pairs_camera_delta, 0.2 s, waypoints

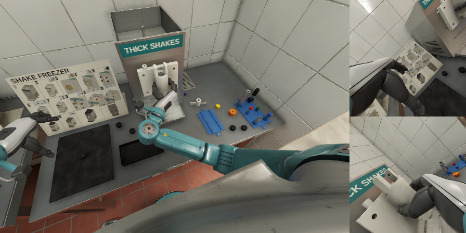R -55 -138 532, -34 -78 52, 94 -28 19, 34, tips 15 22 124, 24 71 125, 6 71 125. L -393 62 413, -6 29 95, 18 94 -28, 96, tips 15 12 123, 21 -106 124, 4 -106 125. Base. Camera 1343, 0 -57 -82

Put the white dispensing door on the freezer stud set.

R: position x=+0 y=-2 z=-1 rotation rx=+0.1 ry=+0.0 rz=+0.0 grip=-15 thumb thumb_x=+6 thumb_y=+32 thumb_z=-11 index index_x=-2 index_y=-16 index_z=-4 middle middle_x=+0 middle_y=-15 middle_z=-5 | L: position x=+0 y=+0 z=-1 | base forward=+0 left=+0 turn_left=+0.0
